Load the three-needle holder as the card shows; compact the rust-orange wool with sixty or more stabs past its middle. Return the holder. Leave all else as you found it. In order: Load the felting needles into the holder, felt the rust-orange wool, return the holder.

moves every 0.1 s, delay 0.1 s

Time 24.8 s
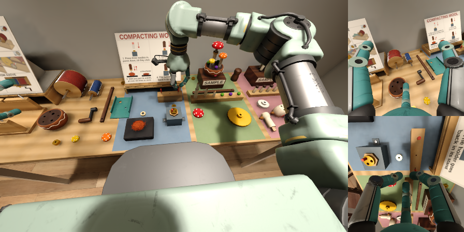C555 R505592366500600499544501590019t500483646i515509647m485508647e569534334 L374558317516520597593465492142t500582647i571459647m429459647e376610234 E495555

R505528515
R503525505
R501519500
R501515499
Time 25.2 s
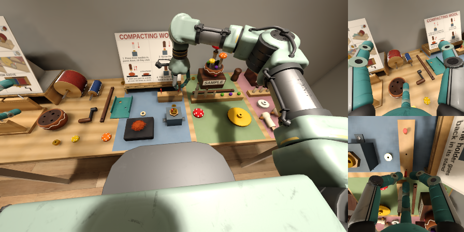C555 R507600372500600500543500590019t500483646i515509647m485508647e568541335 L374558317516520597593465492142t500582647i571459647m429459647e376610234 E495555

R501510499
hold
hold
hold
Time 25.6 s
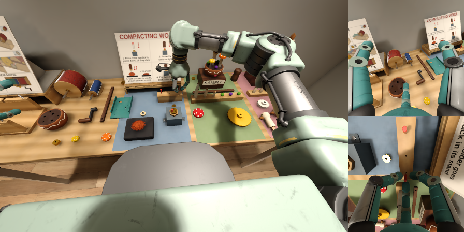C555 R507604372500600500544500590019t500483646i515509647m485508647e568544336 L374558317516520597593465492142t500582647i571459647m429459647e376610234 E495555

hold
Rt500504501i495497500m505497500
hold
Rt500505500i495497499m505497499
hold
Rt500506497i493496496m507496496
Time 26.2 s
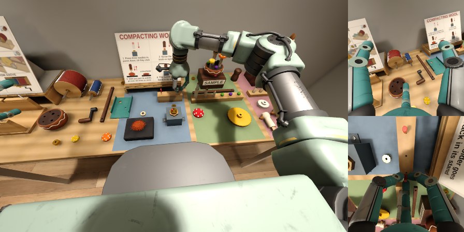C555 R507604372500600500544500590009t500487647i511506647m490506647e568544336 L374558317516520597593465492142t500582647i571459647m429459647e376610234 E495555

Rt500502499i498499499m502499499
R501495499t500505498i494496497m506496497
R501490499t500508496i489494494m511494494
R501479499t500510495i488493493m512493493
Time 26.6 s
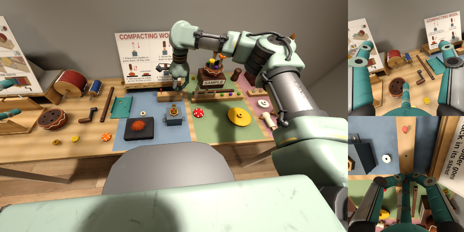C555 R507604372500600500544500590004t500490646i509505646m492505646e568544336 L374558317516520597593465492142t500582647i571459647m429459647e376610234 E495555

R501466498e496482499
R501455498t500509495e496474497
R500447497m510494494e494469496
R500451488t500508496
